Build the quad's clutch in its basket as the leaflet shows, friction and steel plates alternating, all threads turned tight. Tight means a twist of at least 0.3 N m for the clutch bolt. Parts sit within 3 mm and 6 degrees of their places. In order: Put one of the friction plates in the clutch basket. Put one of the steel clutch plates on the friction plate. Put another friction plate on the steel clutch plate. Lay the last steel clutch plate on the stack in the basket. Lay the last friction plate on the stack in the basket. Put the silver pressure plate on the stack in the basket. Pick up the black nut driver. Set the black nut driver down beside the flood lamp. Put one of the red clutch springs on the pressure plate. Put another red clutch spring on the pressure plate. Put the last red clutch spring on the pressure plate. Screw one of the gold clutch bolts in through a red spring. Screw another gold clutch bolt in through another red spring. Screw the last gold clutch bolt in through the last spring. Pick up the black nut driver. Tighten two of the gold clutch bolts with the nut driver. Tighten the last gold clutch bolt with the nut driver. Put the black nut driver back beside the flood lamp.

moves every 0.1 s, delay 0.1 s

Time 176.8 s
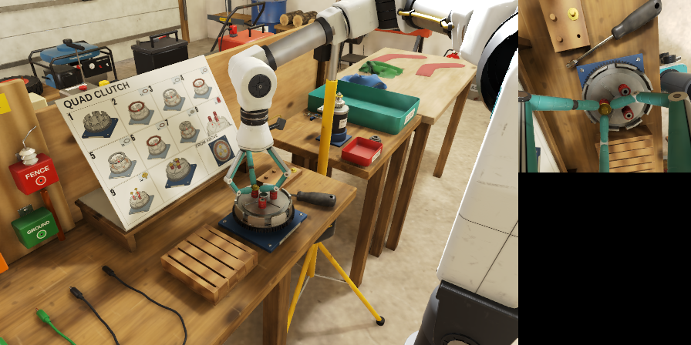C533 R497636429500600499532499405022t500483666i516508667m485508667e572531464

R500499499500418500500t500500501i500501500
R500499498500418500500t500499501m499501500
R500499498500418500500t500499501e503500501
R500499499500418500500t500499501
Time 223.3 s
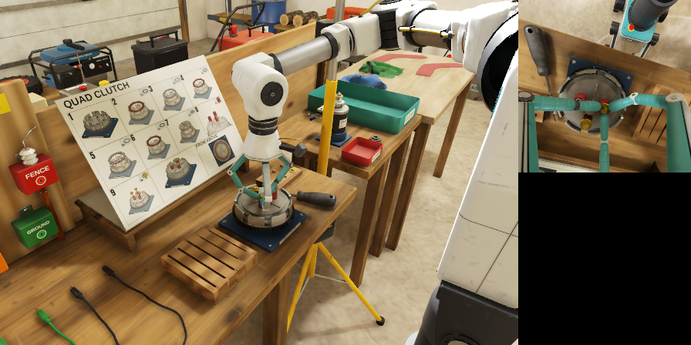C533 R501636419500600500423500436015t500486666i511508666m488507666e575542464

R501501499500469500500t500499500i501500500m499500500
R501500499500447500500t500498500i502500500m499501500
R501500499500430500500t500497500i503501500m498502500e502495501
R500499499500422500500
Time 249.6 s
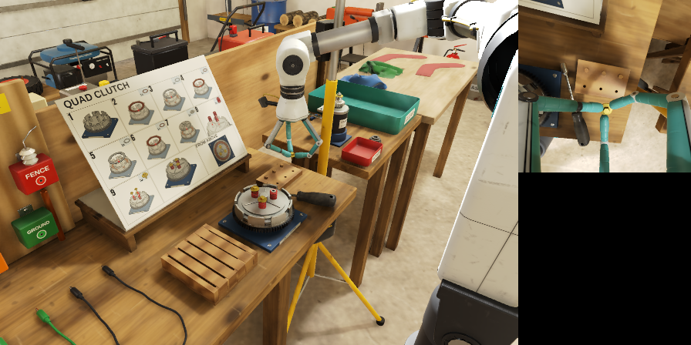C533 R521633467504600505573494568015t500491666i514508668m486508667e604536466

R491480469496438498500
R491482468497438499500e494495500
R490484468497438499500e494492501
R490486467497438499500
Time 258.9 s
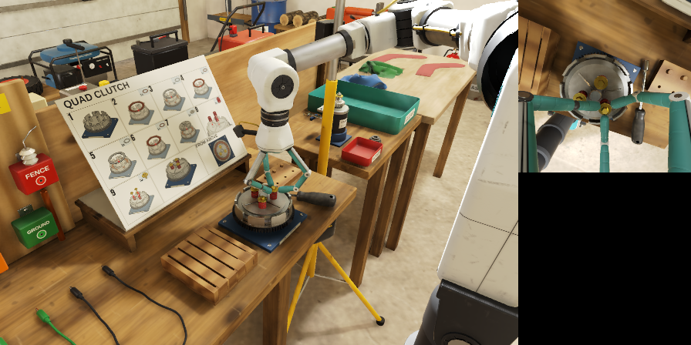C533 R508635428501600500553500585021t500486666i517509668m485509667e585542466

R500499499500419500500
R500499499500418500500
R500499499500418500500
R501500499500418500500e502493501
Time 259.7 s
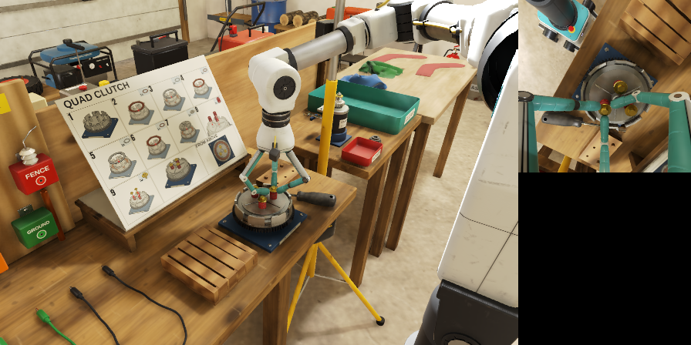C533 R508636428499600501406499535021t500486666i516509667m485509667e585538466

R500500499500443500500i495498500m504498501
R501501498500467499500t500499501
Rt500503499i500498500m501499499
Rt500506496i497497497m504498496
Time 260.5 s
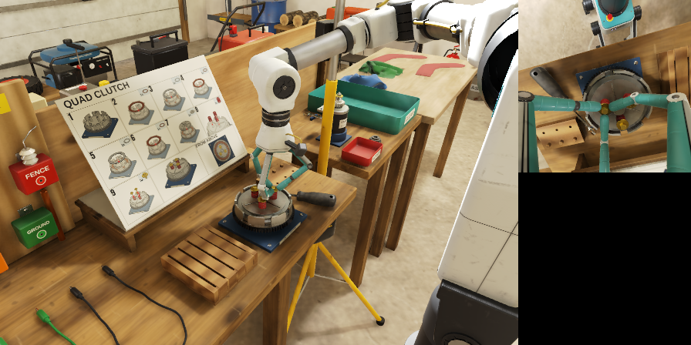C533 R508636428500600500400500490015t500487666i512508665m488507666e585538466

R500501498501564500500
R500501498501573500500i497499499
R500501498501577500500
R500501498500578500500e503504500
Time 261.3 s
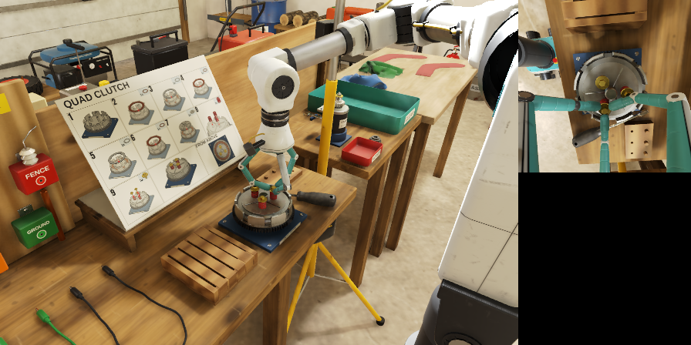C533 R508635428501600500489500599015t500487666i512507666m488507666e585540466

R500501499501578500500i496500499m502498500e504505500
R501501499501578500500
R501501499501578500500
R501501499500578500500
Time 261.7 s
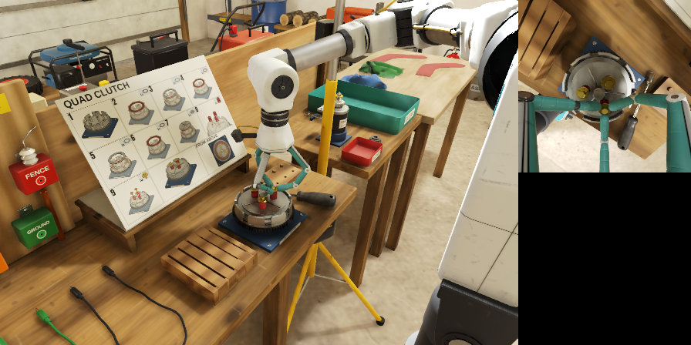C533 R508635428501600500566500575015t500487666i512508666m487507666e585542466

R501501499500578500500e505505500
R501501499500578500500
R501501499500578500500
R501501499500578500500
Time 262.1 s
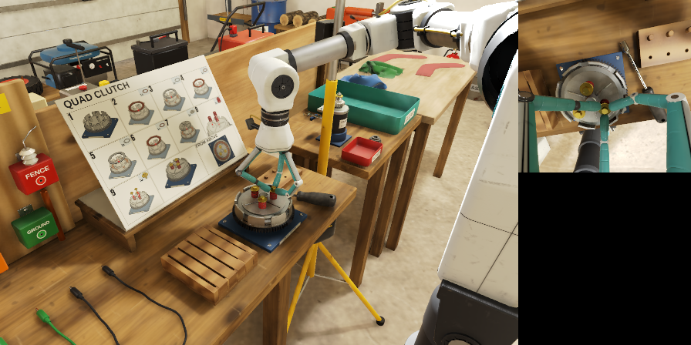C533 R508636428500600499599500512015t500487666i512508666m487507666e586543466

R501501499500578500500e504505499
R501501499500578499500
R501501499500578499500
R501501499500578499500
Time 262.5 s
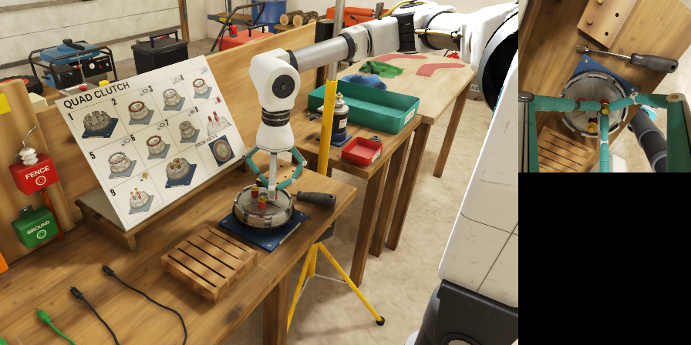C533 R508636428500600499568499427015t500487666i512508666m487507666e587545466

R501501498501578500500e505505500
R501501498501578500500
R501501498501578500500
R501501498500579500500
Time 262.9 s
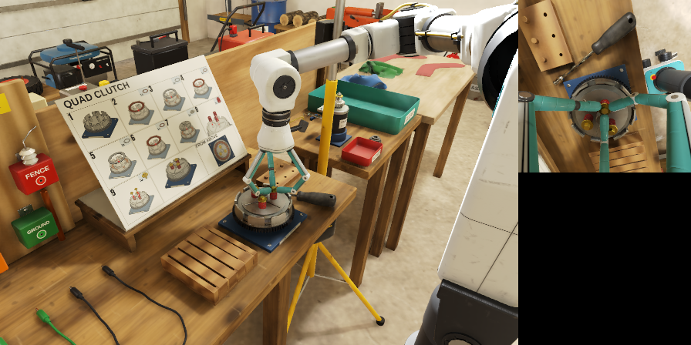C533 R508636428499600500491500400015t500487666i512508666m487507666e588547465

R501501498500579500500e503506499
R501501499500575500500
R501501499500555500500
hold
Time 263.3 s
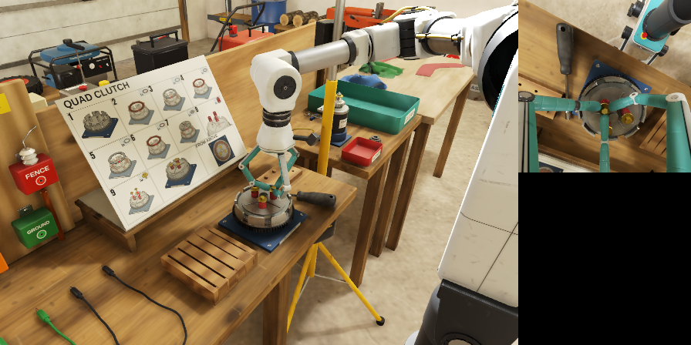C533 R508636428499600500423499436015t500487666i512508666m487507666e588549465

hold
hold
hold
hold
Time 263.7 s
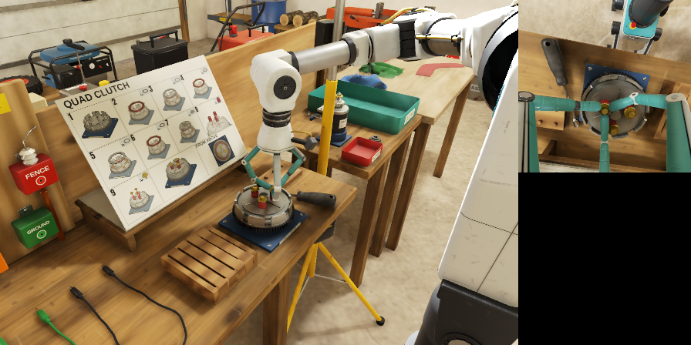C533 R508636428499600500417499445015t500487666i512508666m487507666e588549465

R500499499500500500500
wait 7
R500500498500497500500i497500498m501499500
R500501498500490500500t500501500i499500500
R500500498500469500500t500499500i501500500m499500500
R500500499500447499500t500498500i502501500m499501500
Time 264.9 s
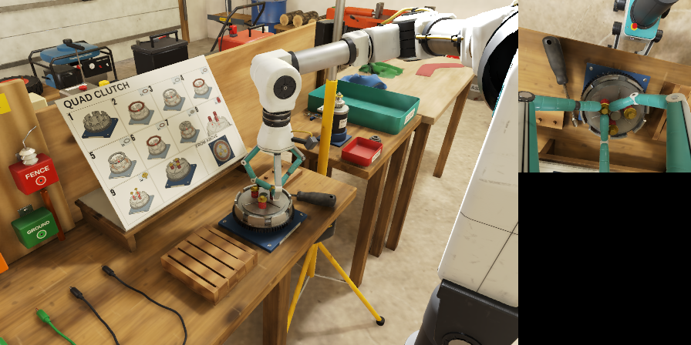C533 R508636428499600500420499440015t500487666i511508666m487507666e588549465

R500499499500430499500t500497500i503501500m498502500
R500499499500422500500e501493501
R501499498500419500500
R501498498500419500500t500499501i501500501m499501501
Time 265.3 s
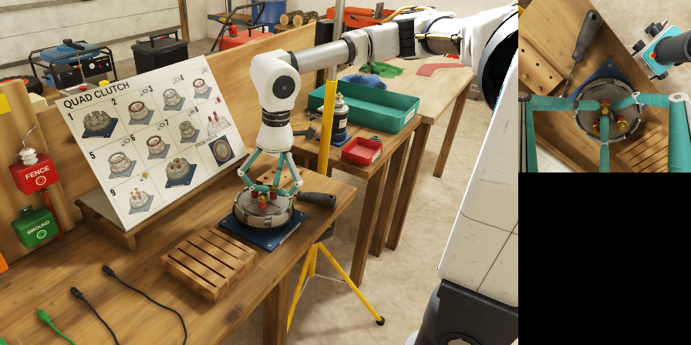C533 R508636428499600500479500402021t500484666i514510666m485508666e588548465

R500498498500418500500t500499501
R500499498500418500500t500499501i501500501e500494501
R500499498500418500500
R500499499500418500500t500499500
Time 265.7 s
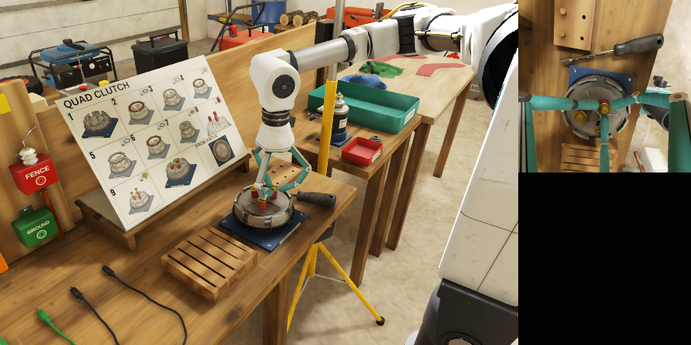C533 R508636428500600499571499430023t500483667i515509667m485509667e587545466

R500499499500419500500
R500499499500419500500e499493501
R500499498500419500500
R500498498500418500500
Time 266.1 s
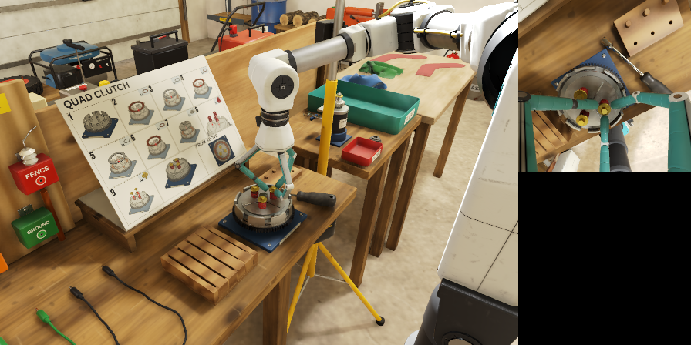C533 R508636428501600499600499499023t500482667i515509667m485509667e586544466

R501498498500418500500
R501499498500418500500
R500499499500418500500e501494501
R500499499500418500500
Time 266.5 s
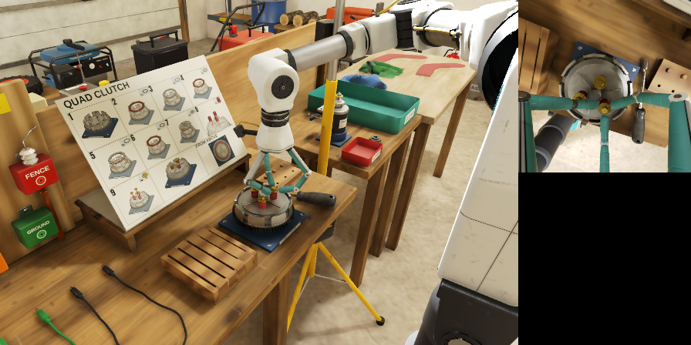C533 R508636428501600500554499584023t500482667i515509667m485509667e585542466

R500499499500418500500
R500499498500418500500
R500499498500419500500e502494501
R500499498500419500500
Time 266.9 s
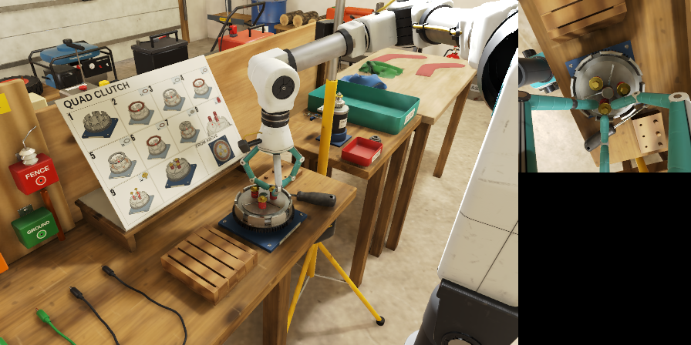C533 R508635428500600501469499595023t500482667i514510667m485509667e585541466

R501500498500419499500
R500501498500418499500i502499501
R500500499500418499500e501494501
R500500499500422500500t500502500i498498500m502499500
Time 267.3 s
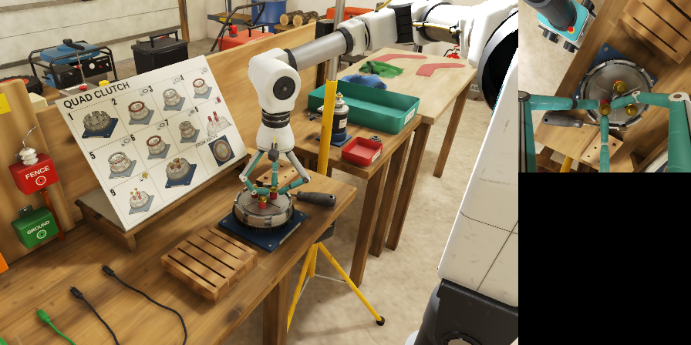C533 R508636428500600501407500536023t500482667i516509667m485509667e584539466

R500499499500443500500t500504500i496498500m504498500
R502500497500467500500t500504501i498495501
R502501498t500501499i501498500m501499499
Rt500502498i497498498m503498498
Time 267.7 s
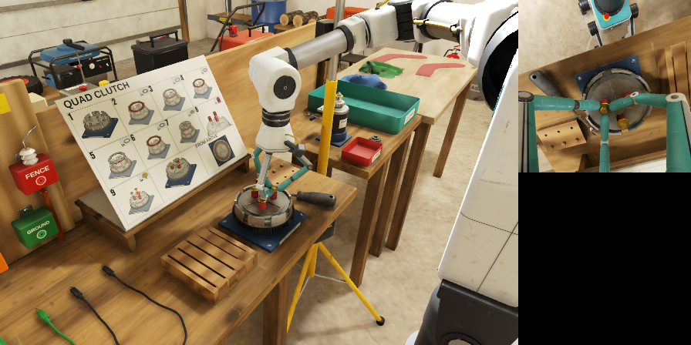C533 R508635428499600500401499489018t500485668i512508667m487508667e585538466

R501501499500499499500i496498497
R501500499500504499500t500501499m503499499
R501500499500523499500
R501500499500546500500i497499499
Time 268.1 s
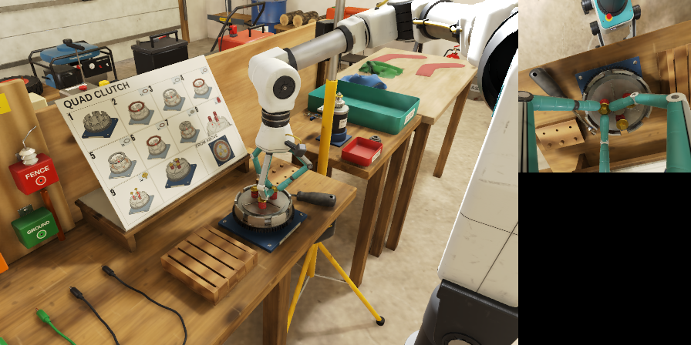C533 R508636428500600500400500491017t500485666i512508666m487508666e584538466

R501500499500565500500
R501501499500574500500i496501499e503503500
R501501499501577499500i497499499
R501501498501578499500t500501500i497499499
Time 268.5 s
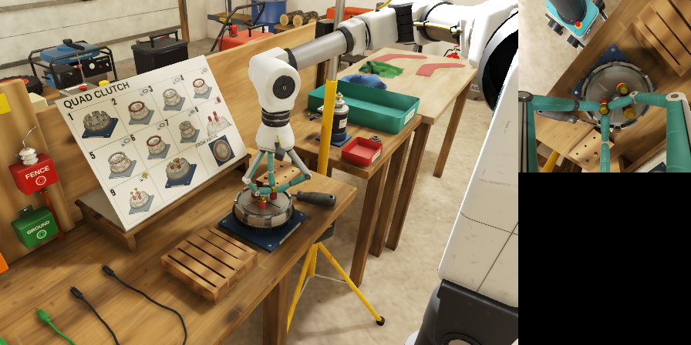C533 R508636428500600500419500559017t500485666i513506666m487508666e584539466

R501501498500578500500
R501501498500578500500i497500499
R501501498500578500500
R501501499500579500500e502505499
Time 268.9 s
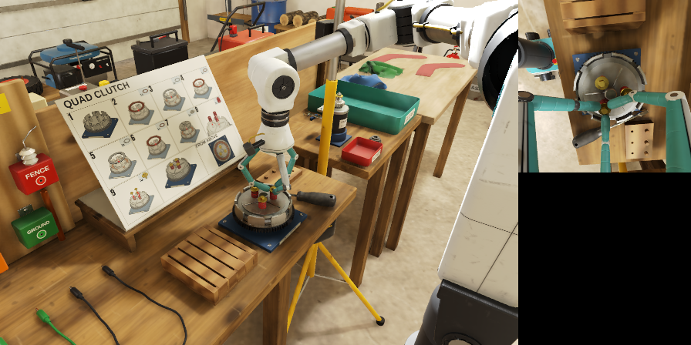C533 R508636428500600500490500599017t500486665i514505666m487509666e585541466

R501501499500579499500
R501501499501578500500
R501501499500578500500
R501501498500578500500
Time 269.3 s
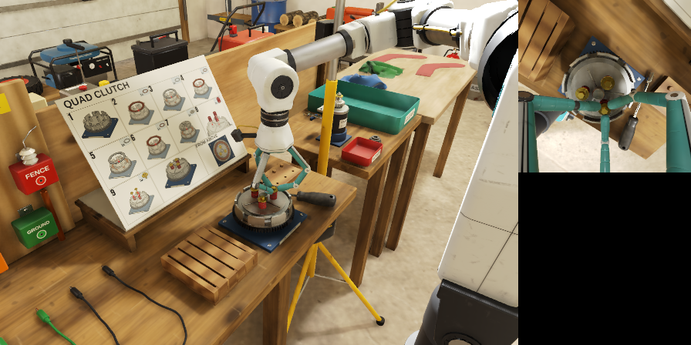C533 R508636428501600500567500574016t500486665i514505666m487509666e585542466

R501500498500578500500e505504500
R501500498500578500500
R501500498501578499500
R501501498501578499500
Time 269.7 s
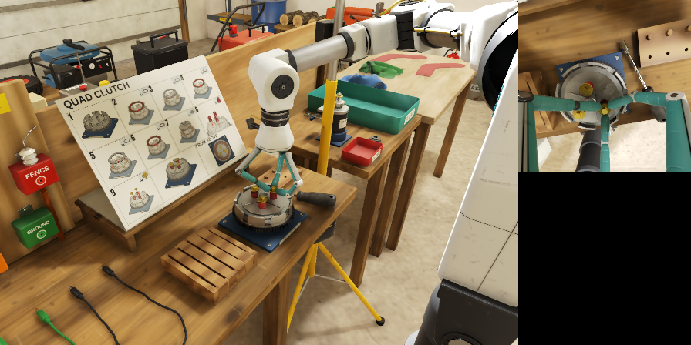C533 R508636428500600499600500500017t500486665i514505666m487509666e586544466

R501501498500578500500
R501500498500578500500e507505500
R501500498500578500500i497500499
R501500498500578500500m503499499
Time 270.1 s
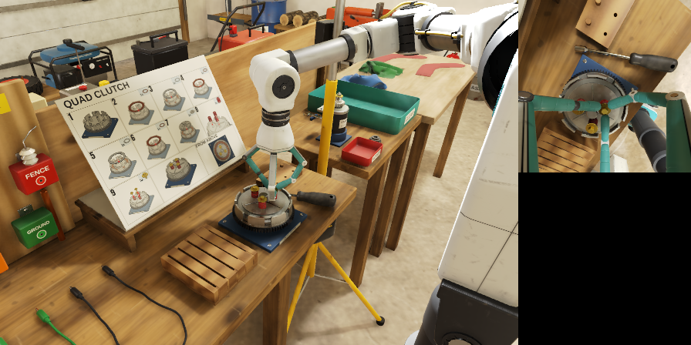C533 R508636428500600499574500433016t500486665i514505666m487508666e587545466

R500500498501578499500
R500500498501578500500e502505499
R500501499500578499500m502497500
R500500499500578500500
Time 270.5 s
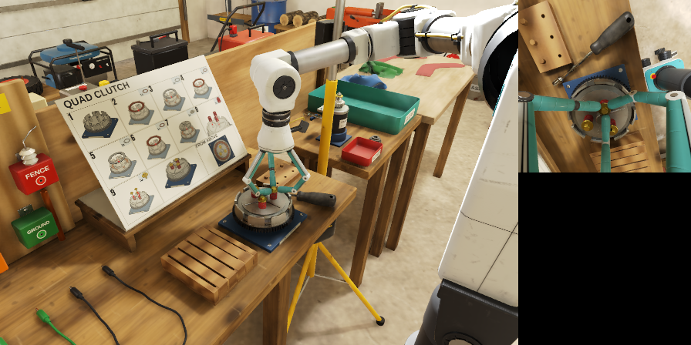C533 R508636428499600500499500400016t500486666i514504666m488509666e588547465

R501500499500578500500
R501500499500574500500t500501499e503505499
R501500499500554500500
R501501500500532499500i497501499m501496499
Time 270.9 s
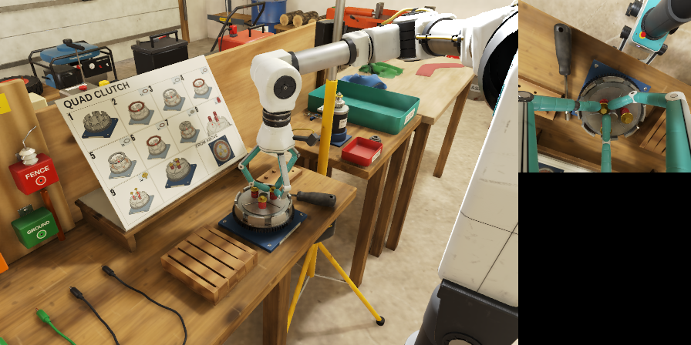C533 R508636427499600500427499432016t500487665i513505666m489510666e588549465

Ri497500499m503495498
Rt500499501m501496499
Ri498500499
hold
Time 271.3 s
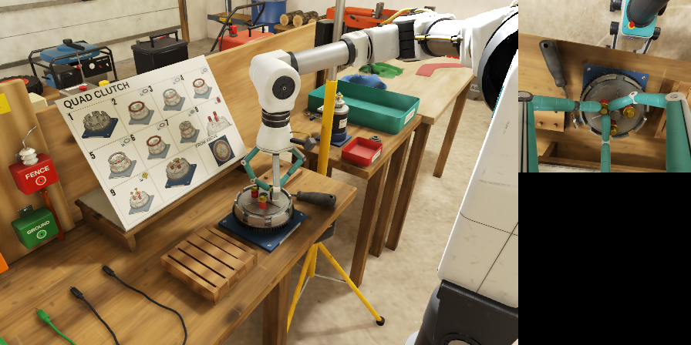C533 R508636428500600500415500447015t500487664i512506666m488509666e588549465

R500499499
hold
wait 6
R501500499500496500500
R502501500500489500500t500499501i500500501m500498499
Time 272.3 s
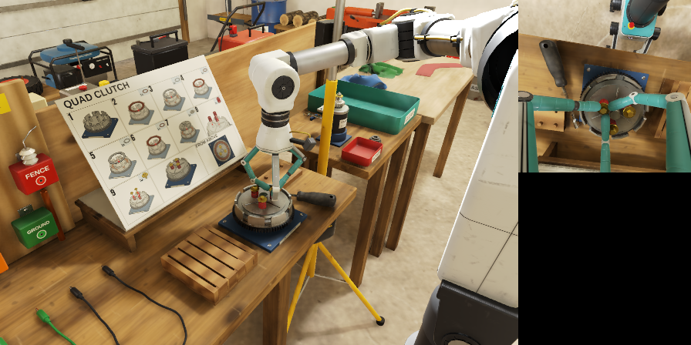C533 R508636427500600500415500447015t500486665i512507665m488509667e587549465

R502500500500468500500t500497502i503502501m498500500
R502500500500447500500t500496503i504502502m496500501
R501499500500430501500t500496502
R500498498500421500500t500498501i502501501m498502502e502492502
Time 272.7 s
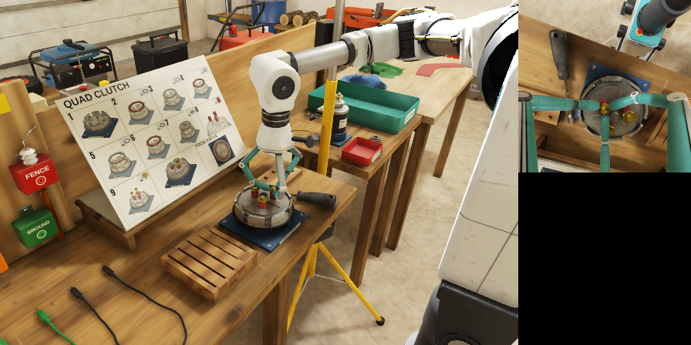C533 R509636428500600500439500421021t500483667i515509667m485506666e588548465

R499499497500418500500m499504502
R499499497500418500500m499502501
R499498498500418500500m500501500
R501499498500418500500
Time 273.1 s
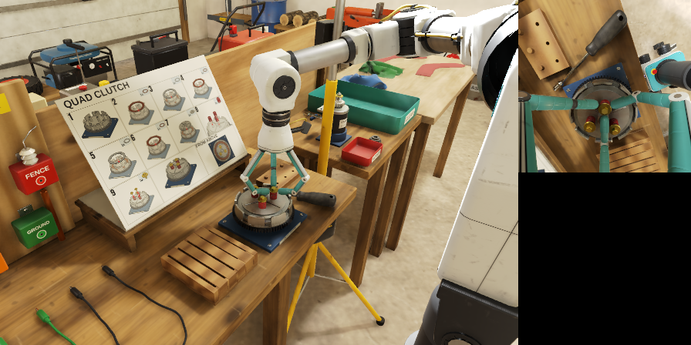C533 R508636428499600500511500401025t500481668i516509668m484510668e588547465

R502499498500418500500m502502500e500492501
R501500498500418500500
R499498499500418500500
R500499498500418500500
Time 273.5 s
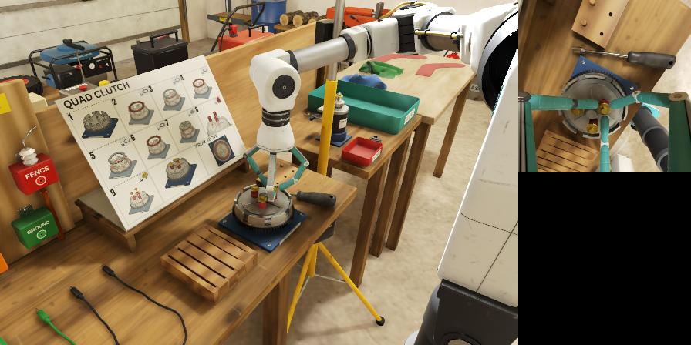C533 R508636428500600499584500446024t500481668i516509668m484509668e587545466

R500499498500418500500
R500499498500418500500e500494501
R500498498500418500500
R500498499500418500500
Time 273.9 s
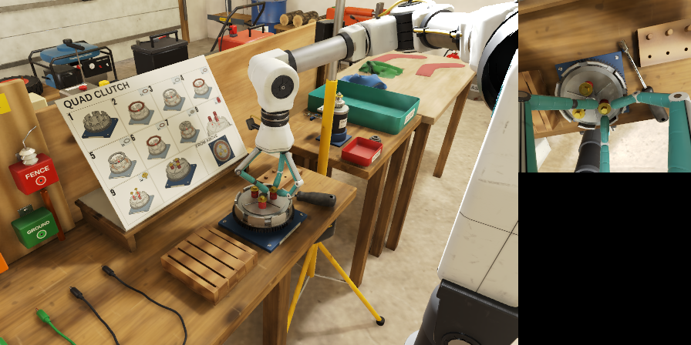C533 R508636428501600500591500542024t500481668i516509668m484509668e585543466

R501499499500418500500
R500499499500418500500e501494501
R501499498500418500500
R500499498500418500500
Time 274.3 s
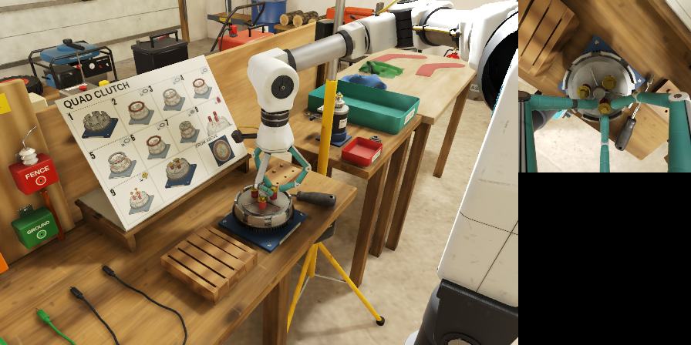C533 R508636428501600500524499597024t500481668i516509668m484509668e585541466

R500498498500418500500
R500499499500418500500e503495501
R501500498500418500500
R500501499500418499500
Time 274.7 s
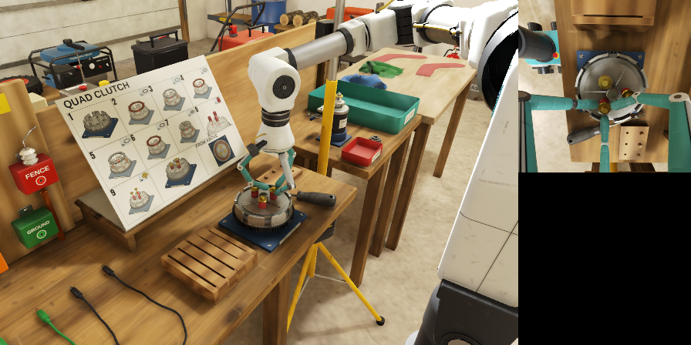C533 R508635428500600501440499580024t500481668i516509667m484509668e585540466

R500500499500418499500
R500500499500422500500t500503500i498499500m502498500e501496500
R500500498500442500500t500505500i496497500m504497500
R502500497t500505500i498495501
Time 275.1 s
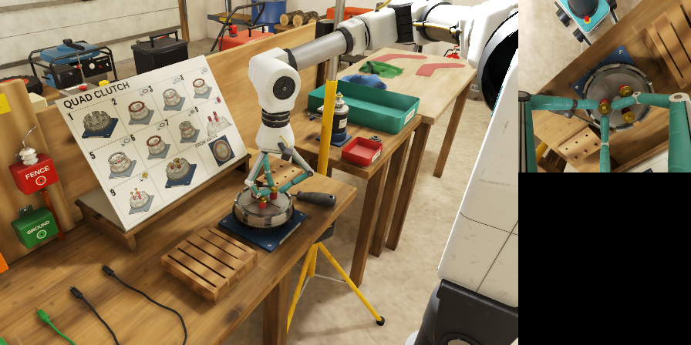C533 R508635428499600500400499506021t500483668i512511666m485508668e585538466

Rt500501498i501498500m501499498
Rt500502497i497498497m504498497
hold
R501500498500503500500t500503500i496497499m505498499
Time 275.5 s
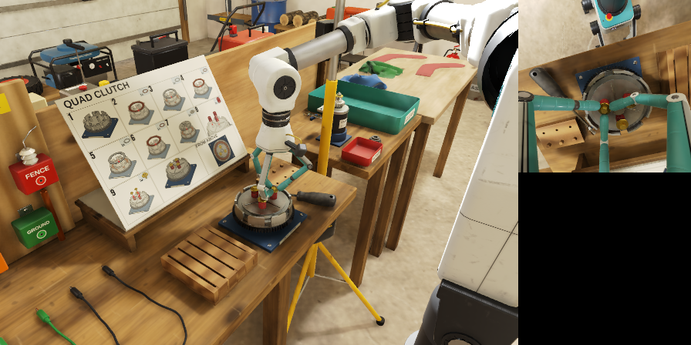C533 R508636428499600500401499486017t500486666i512509666m487507666e585538466

R501500498500523500500i495497499
R501500498500546500500
R501501499500565500500t500502499i497497498e503504500
R501502499500574500500i496498498m505497497
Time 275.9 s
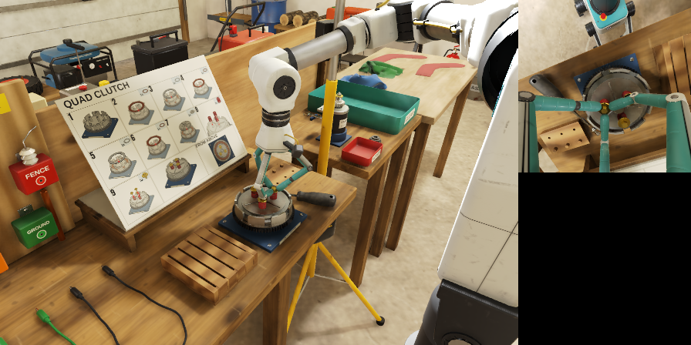C533 R508635428499600500400499504015t500487666i512507667m487508667e585539466

R501502499500577500500t500502499i495498498m505495497
R501501499500577500500
R501501499500578500500e501505499
R501501498500578500500
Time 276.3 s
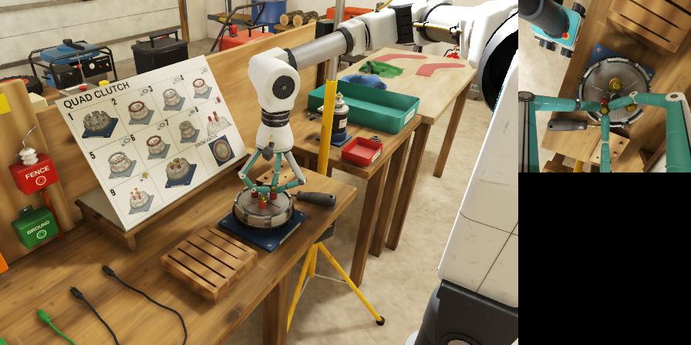C533 R508635428500600500433500574015t500487665i513507666m488509667e585540466

R501501498500578500500
R501502498500578499500
R501501498500578499500
R501501498500578499500t500503499i494499498m506494497e504505500
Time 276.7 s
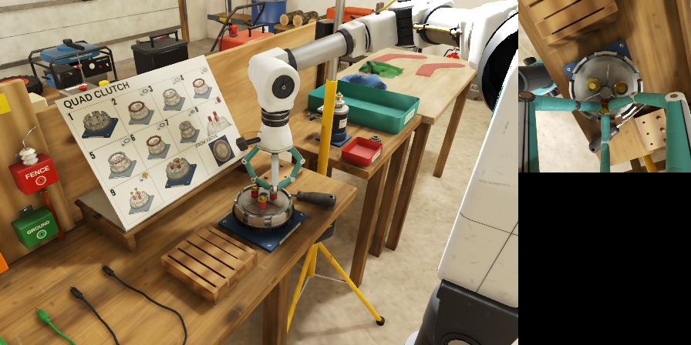C533 R508635428500600500521500598015t500487665i513506666m488509667e585542466

R501501498501578500500
R501501498501578500500
R501501498501578500500
R501501498500578500500e506504500
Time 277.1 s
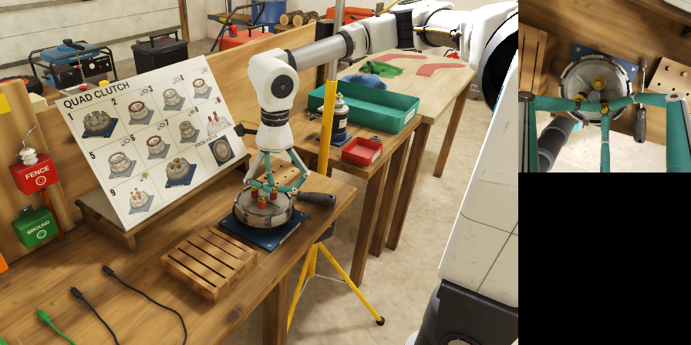C533 R508636428501600500581500559015t500487665i513507667m488509667e586543466

R501501498500578500500
R500501498500578500500
R500501498500578499500
R500501498500578499500
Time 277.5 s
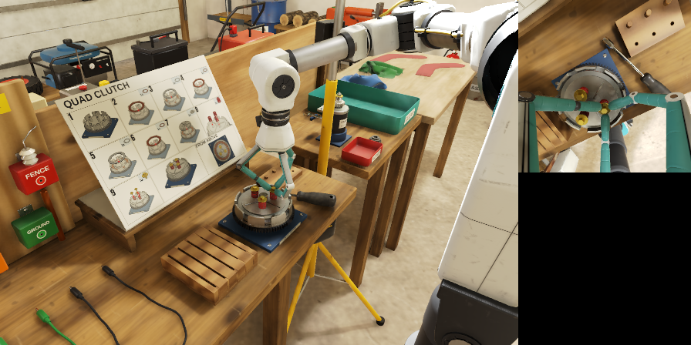C533 R508636428500600499598500480015t500487665i512507667m488509667e587544466

R500501498500578499500e504504500
R500501498501578500500
R500501499501578500500
R500501499501578500500i494499497m505493496
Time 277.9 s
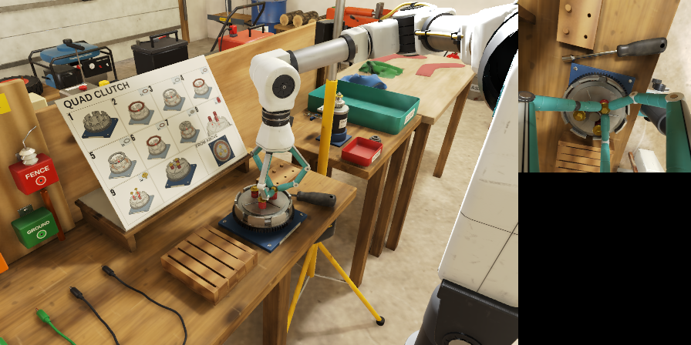C533 R508636428500600499550499414015t500487665i512507667m488508667e587546466

R500501500500579499500
R500501499500578499500
R500501499500578500500e503505499
R501501499500574500500
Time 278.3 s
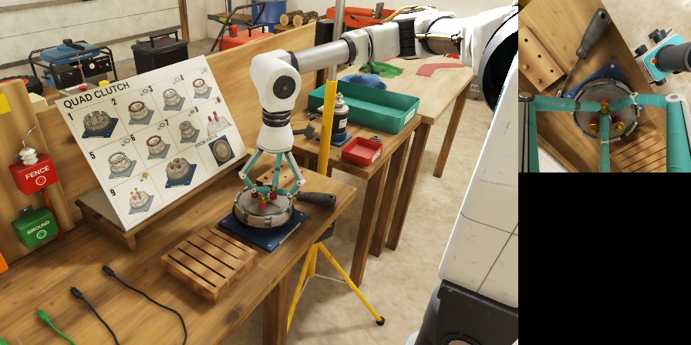C533 R508636428499600500460500408015t500487666i512508666m487507667e588549465

R501501499500555500500
R501501500500533499500
hold
hold
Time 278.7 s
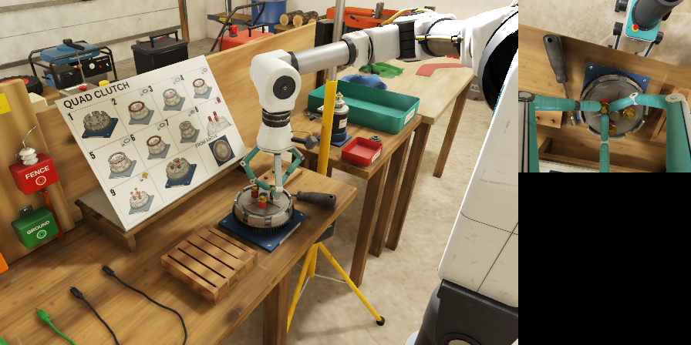C533 R508636428499600500417500444015t500487666i511508666m487507666e588549465

Ri496496498
hold
R500499499500500500500
hold
Rm505495497
hold
